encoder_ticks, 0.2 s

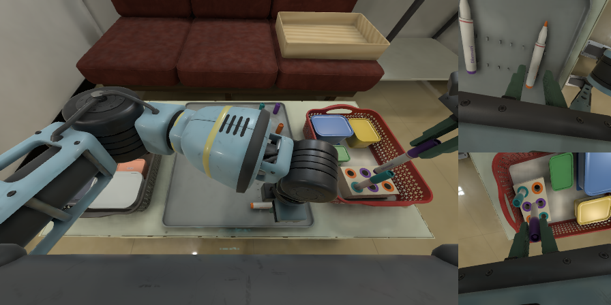R joints 130 80 -66 123 98 -105 -46, 470 -389 211, -1 0 -100, 100 1 -1, 18. L joints 127 -7 -94 103 79 -90 21, 397 -115 56, 0 0 -100, -100 -1 0, 30. Torso joints 28. Base. Head 0 60. Camera 310 -1 468, 50 0 -87, 0 -100 0
3527,2954,1297,3453,3167,851,1525,18,3490,1972,973,3217,2942,1029,2282,30,28,0,0,2048,2048,2731

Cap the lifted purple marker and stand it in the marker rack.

3498,3014,1290,3491,3154,889,1499,0,3489,1974,974,3218,2941,1030,2283,30,28,0,0,2048,2048,2731
